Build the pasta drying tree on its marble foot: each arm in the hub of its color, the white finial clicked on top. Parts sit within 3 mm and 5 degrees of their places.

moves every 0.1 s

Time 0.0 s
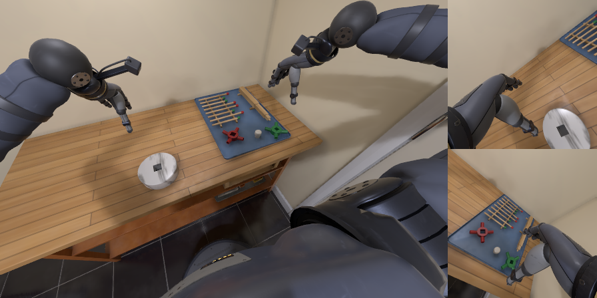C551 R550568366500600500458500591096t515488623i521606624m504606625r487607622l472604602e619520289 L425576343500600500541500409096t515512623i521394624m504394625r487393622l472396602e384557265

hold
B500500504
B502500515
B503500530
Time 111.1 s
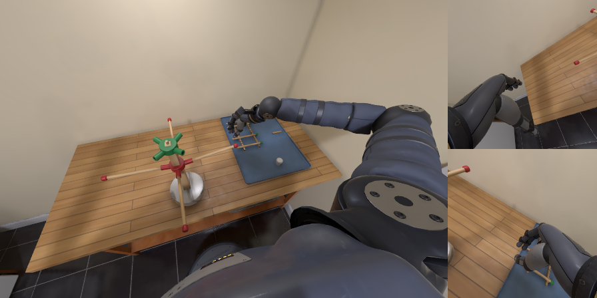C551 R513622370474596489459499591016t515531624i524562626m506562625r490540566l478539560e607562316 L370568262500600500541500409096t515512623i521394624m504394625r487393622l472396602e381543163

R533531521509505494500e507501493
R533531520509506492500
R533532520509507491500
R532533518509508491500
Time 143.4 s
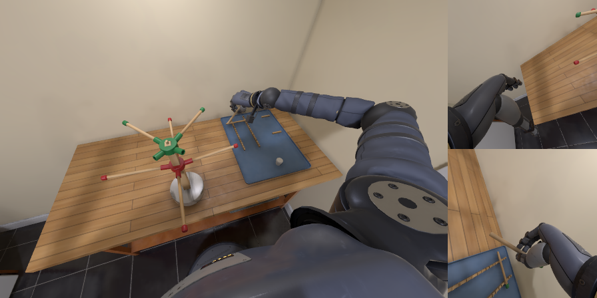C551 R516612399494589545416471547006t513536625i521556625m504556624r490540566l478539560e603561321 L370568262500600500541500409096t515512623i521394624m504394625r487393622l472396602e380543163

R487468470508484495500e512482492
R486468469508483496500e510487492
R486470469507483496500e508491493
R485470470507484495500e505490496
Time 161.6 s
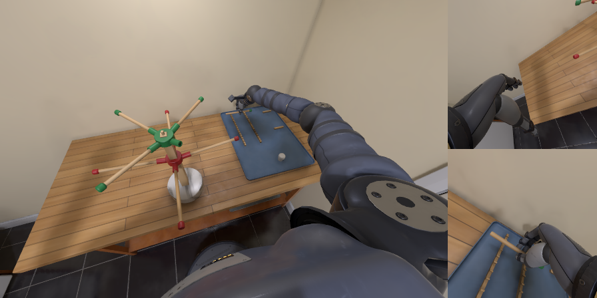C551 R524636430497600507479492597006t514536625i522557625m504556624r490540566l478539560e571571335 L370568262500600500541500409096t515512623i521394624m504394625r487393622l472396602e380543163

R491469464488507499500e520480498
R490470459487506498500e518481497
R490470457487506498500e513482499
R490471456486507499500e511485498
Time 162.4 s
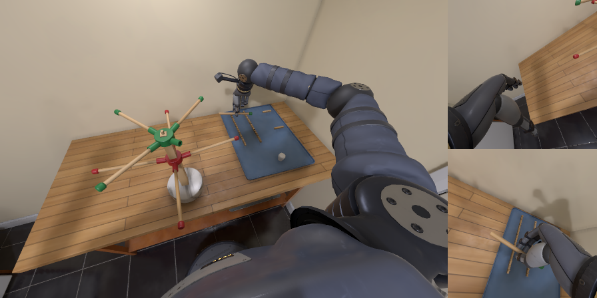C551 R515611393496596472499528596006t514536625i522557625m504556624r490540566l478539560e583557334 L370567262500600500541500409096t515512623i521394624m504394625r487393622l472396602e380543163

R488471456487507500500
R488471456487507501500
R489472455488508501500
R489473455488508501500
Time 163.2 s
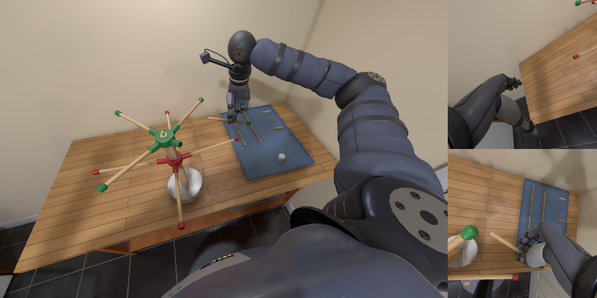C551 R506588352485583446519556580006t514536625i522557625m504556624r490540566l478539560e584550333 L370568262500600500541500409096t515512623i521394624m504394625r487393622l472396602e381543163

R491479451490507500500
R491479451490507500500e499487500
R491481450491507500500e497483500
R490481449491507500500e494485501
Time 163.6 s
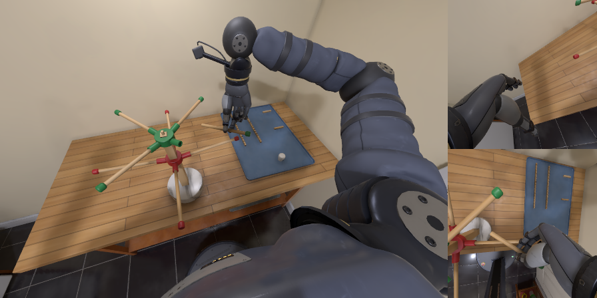C551 R502578331479575438528566570006t514536625i522557625m504556624r490540566l478539560e583544333 L370568262500600500541500409096t515512623i521394624m504394625r487393622l472396602e380543163

R489482448491507499500
R488484450491507499500
R488487458491507499500
R487490467491506499500
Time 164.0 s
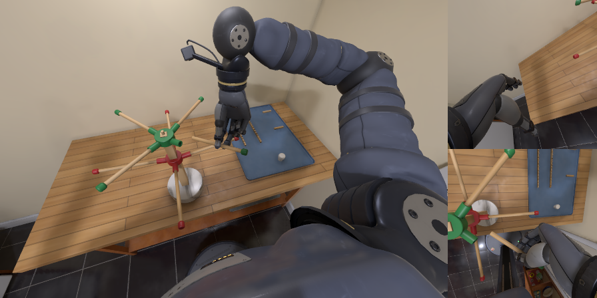C551 R497572310473568432536573558006t514536625i522557625m504556624r490540566l478539560e579540335 L370568262500600500541500409096t515512623i521394624m504394625r487393622l472396602e381543163

R488494479493505500500
R489498490495504500500
R492500497496502500500
R495500500
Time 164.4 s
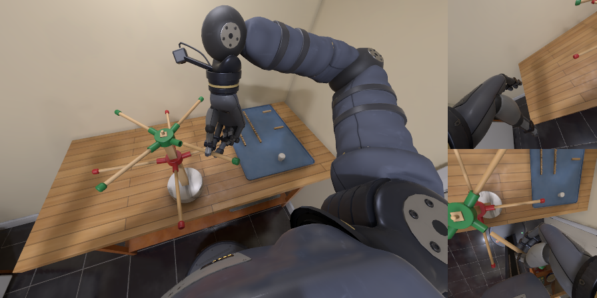C551 R492570304469563429540577550006t514536625i522557625m504556624r490540566l478539560e574539336 L370568262500600500541500409096t515512623i521394624m504394625r487393622l472396602e381543163

hold
R499500500
hold
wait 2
R498502501
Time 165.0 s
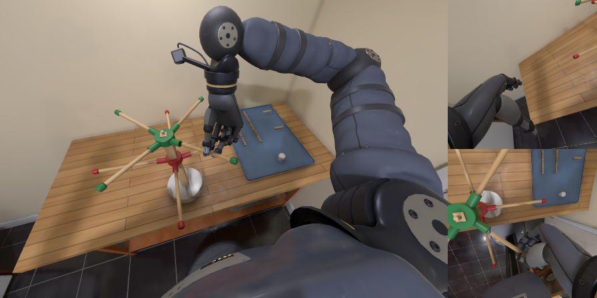C551 R492570304469562428540577550006t514536625i522557625m504556624r490540566l478539560e574540337 L370568262500600500541500409096t515512623i521394624m504394625r487393622l472396602e381543163

R497503501500501501500
R497503501
R498501501
R499500501
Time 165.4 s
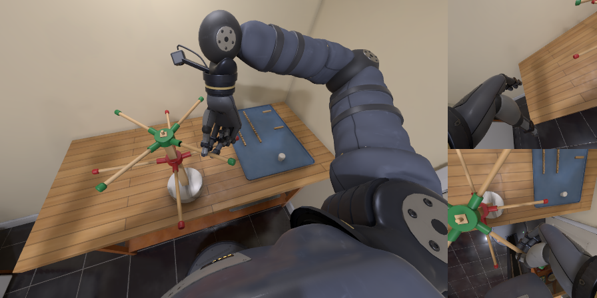C551 R490571305468562428539577549006t514536625i522557625m504556624r490540566l478539560e573540337 L370568262500600500541500409096t515512623i521394624m504394625r487393622l472396602e380543163

hold
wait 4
R499500501
R498500502
R496501502
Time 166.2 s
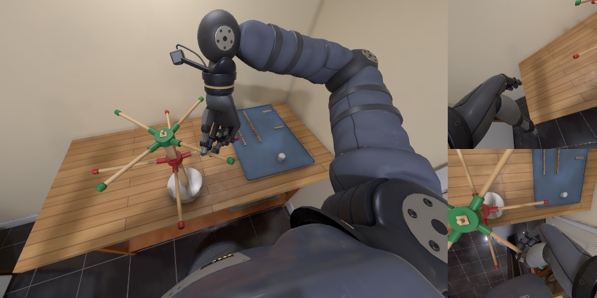C551 R490571306468562429539577550006t514536625i522557625m504556624r490540566l478539560e573540337 L370568262500600500541500409096t515512623i521394624m504394625r487393622l472396602e380543163

R492502504
R489502506
R488502506
R489502506
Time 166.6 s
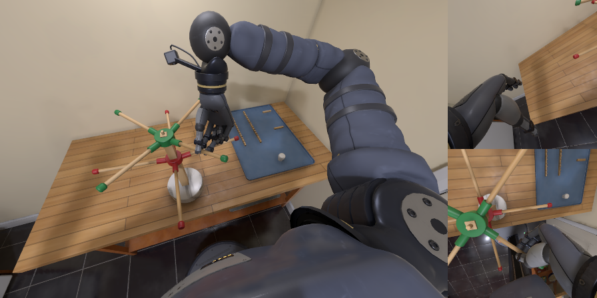C551 R486572308468562428540577549006t514536625i522557625m504556624r490540566l478539560e569540338 L370568262500600500541500409096t515512623i521394624m504394625r487393622l472396602e381543163

R493501504500500500500
R497501502
hold
hold
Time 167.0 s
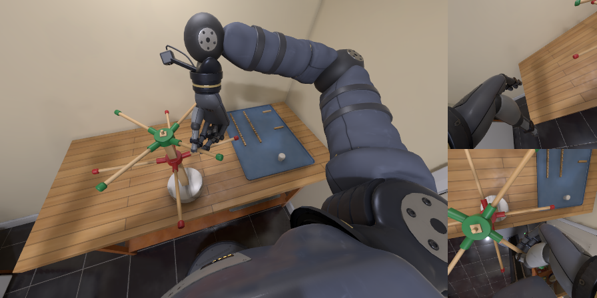C551 R484572309468562428540577549006t514536625i522557625m504556624r490540566l478539560e567541339 L370568262500600500541500409096t515512623i521394624m504394625r487393622l472396602e380543163

hold
hold
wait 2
R501499501t500502499i500498499m500497499
R501498501t500501500i500499500m500499500
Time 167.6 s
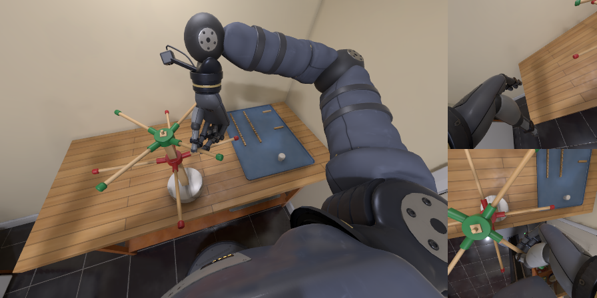C551 R484572309468562428540577549006t514535625i522557625m503556624r490540566l478539560e567541339 L370568262500600500541500409096t515512623i521394624m504394625r487393622l472396602e380543163

R501498502t500499500i500501500m500501500
R501498503t500498500i500503500m500503500
R502495506t500497500i500504500m500504500
R506492510t500493499i500507500m500507500
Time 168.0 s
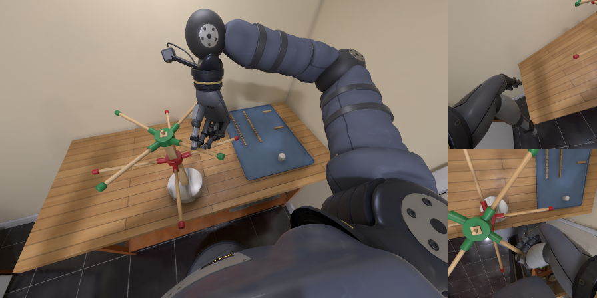C551 R484571311468562428540577549012t514533625i522559625m503559624r490540566l478539560e567540338 L370568262500600500541500409096t515512623i521394624m504394625r487393622l472396602e381543163

R518493516503503499500t501487499i500514500m501515501
R531498520506507498500t501485499i501516500m502517501
R540508517507508499500m502511501
R545518513506508500500i501505500
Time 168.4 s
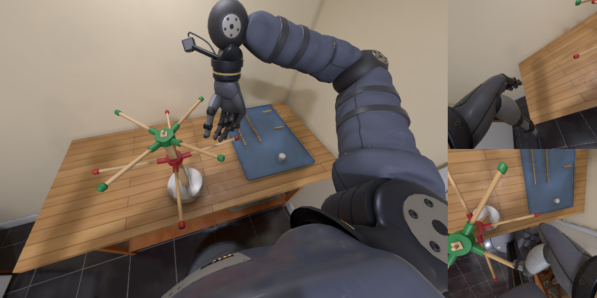C551 R496571318464567436545573551044t515518624i523576625m505576625r490540566l478539560e580541335 L370568262500600500541500409096t515512623i521394624m504394625r487393622l472396602e381543163

R545524511506509500500i501501500m501501500e551510476
R543526511506509499500
R541527512506509497500
R540529513507509496500
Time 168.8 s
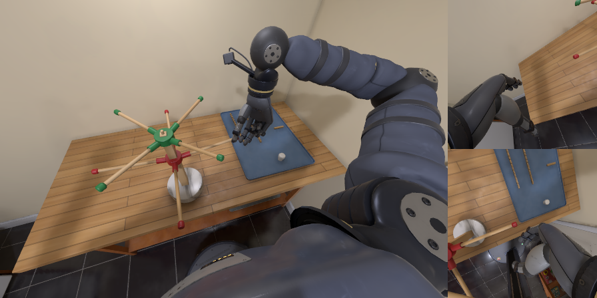C551 R514582324456573447553568551046t515516624i524577625m506577625r490540566l478539560e600545324 L370567262500600500541500409096t515512623i521394624m504394625r487393622l472396602e380543163

R539530515507510495500t500501500
R537529517508510493500
R535529519509511491500
R534529520509511490500
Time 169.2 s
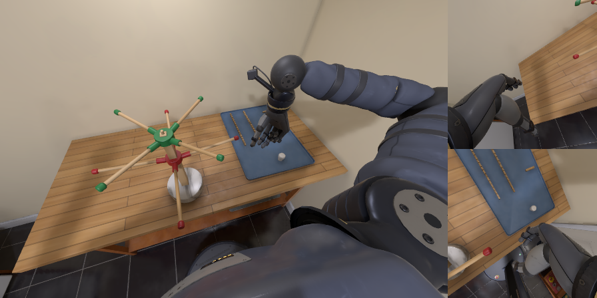C551 R531595332457582463566557549046t515517624i524577625m506577625r490540566l478539560e611550313 L370567262500600500541500409096t515512623i521394624m504394625r487393622l472396602e380543163

R533529521509511490500
R533529521509510489500
R534529521510510488500
R534529521510509488500
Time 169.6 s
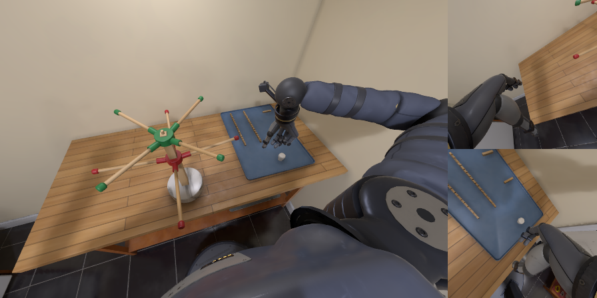C551 R546608341467592481581538544046t515517624i524577625m506577625r490540566l478539560e615552308 L370567262500600500541500409096t515512623i521394624m504394625r487393622l472396602e380543163

R534529520510509488500
R534529519511508488500
R534530518511508489500
R532531517510508489500
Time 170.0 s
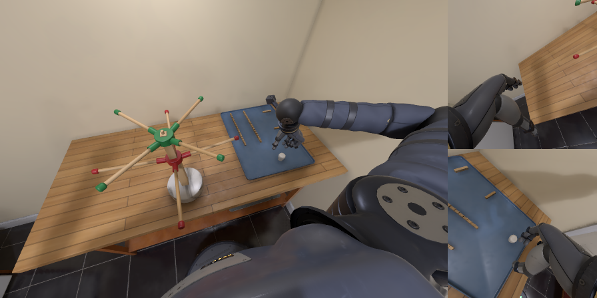C551 R562622351482598499591517537046t515517624i524577625m506577625r490540566l478539560e617554305 L370567262500600500541500409096t515512623i521394624m504394625r487393622l472396602e380543163

R526530513509506490500e498503504
R518526510508505492500
R510520506506504495500
R506515502503503497500
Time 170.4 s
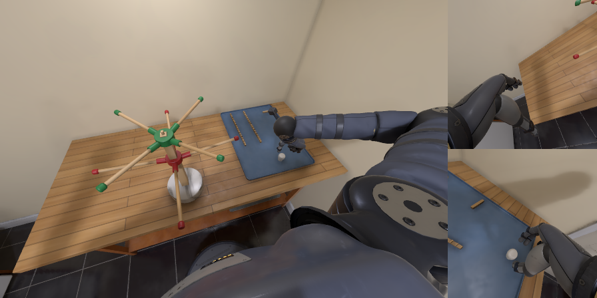C551 R571633356494599511595502531045t515517624i524577625m506577625r490540566l478539560e616556307 L370568262500600500541500409096t515512623i521394624m504394625r487393622l472396602e380543163

R503509500502502498500
R500505500
R500503500
hold
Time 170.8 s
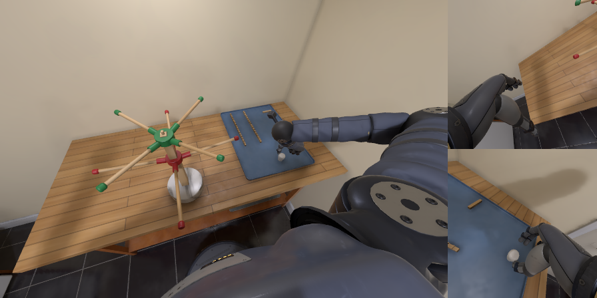C551 R572636356496599513596500529045t515517624i524577625m506577625r490540566l478539560e615557309 L370568262500600500541500409096t515512623i521394624m504394625r487393622l472396602e380543163

R500500500
hold
hold
R500511500
R500522500501500500500
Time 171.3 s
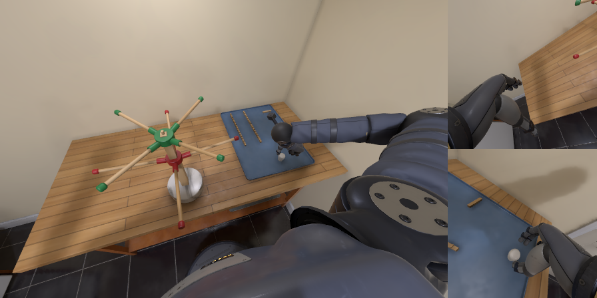C551 R572640356496599513596500529045t515517624i524577625m506577625r490540566l478539560e614558309 L370568262500600500541500409096t515512623i521394624m504394625r487393622l472396602e380543163

R500524500
R500520500
R500513500
R499506500
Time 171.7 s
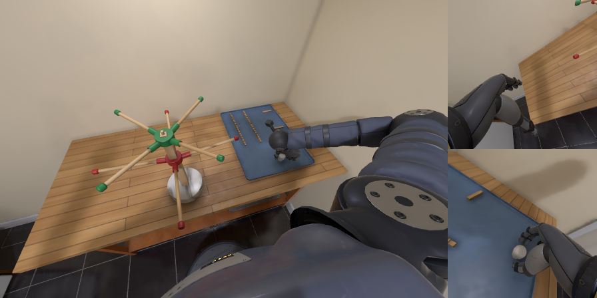C551 R572647356496599514596500529045t515517624i524577625m506577625r490540566l478539560e612561311 L370568262500600500541500409096t515512623i521394624m504394625r487393622l472396602e380543163

R500502499
hold
hold
hold
R500500500t502512500i498494501m498494501
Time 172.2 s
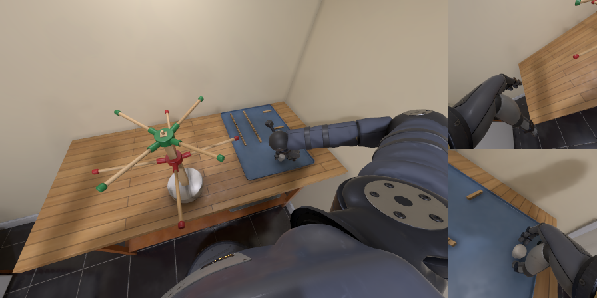C551 R572647356496599514596500529045t515517624i523577626m506577625r490540566l478539560e612561311 L370568262500600500541500409096t515512623i521394624m504394625r487393622l472396602e380543163

hold
Ri498493500m498493500
Ri499491499m499492499
Ri499492499m500493499
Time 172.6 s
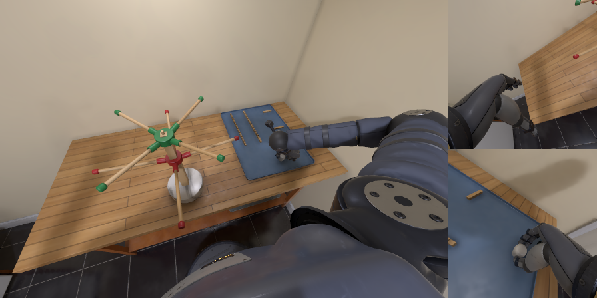C551 R572647356496599514596500529026t516527624i521568626m504567626r490540566l478539560e612561311 L370568262500600500541500409096t515512623i521394624m504394625r487393622l472396602e380543163

Rt500503500i500491498m500495499
Rt500506500i500491498m501493499
Rt500510499i500491498m501492499
Rt500513498i499491498m501492499
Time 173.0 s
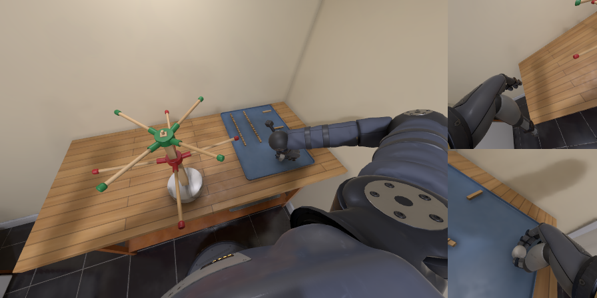C551 R572647356496599514596500529025t516524626i522565626m504563626r490540566l478539560e612561312 L370568262500600500541500409096t515512623i521394624m504394625r487393622l472396602e380543163

Rt500517496i499491498
Rm500494497
hold
hold
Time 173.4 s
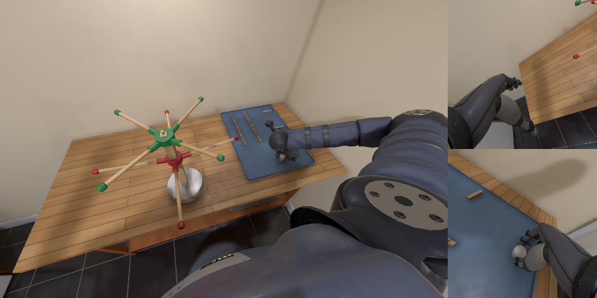C551 R572647356496599514596500529024t516525625i521565626m504564626r490540566l478539560e612561311 L370568262500600500541500409096t515512623i521394624m504394625r487393622l472396602e380543163

R500500500
R500498500
R500494500
R500489500
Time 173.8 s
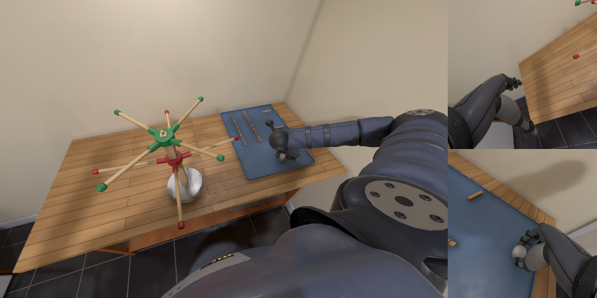C551 R572645356496599514596500529024t516525625i521565626m504564626r490540566l478539560e612561311 L370568262500600500541500409096t515512623i521394624m504394625r487393622l472396602e380543163

R500487500
R500487500
R500492500
R500497500
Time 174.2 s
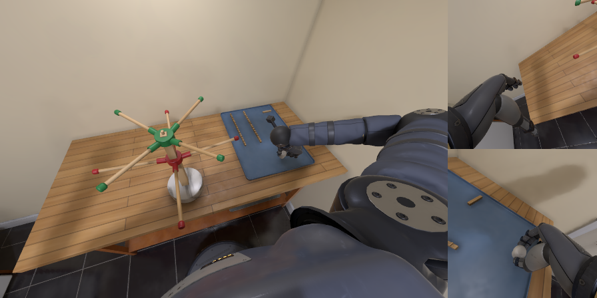C551 R572641356496599514596500529024t516525625i521565626m504564626r490540566l478539560e614559310 L370568262500600500541500409096t515512623i521394624m504394625r487393622l472396602e380543163

hold
hold
R498490501500496500500
R494480501500492501500
R485471500499489502500
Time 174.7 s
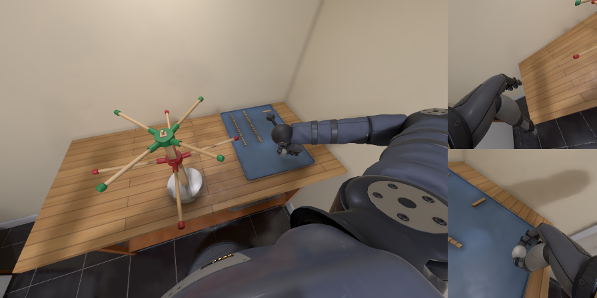C551 R570637356495599513594501535024t516525625i521565626m504564626r490540566l478539560e615558308 L370568262500600500541500409096t515512623i521394624m504394625r487393622l472396602e380543163

R477466500499486502500
R470463501499483502500
R465463501499482503500
R462463501498482503500e493492510
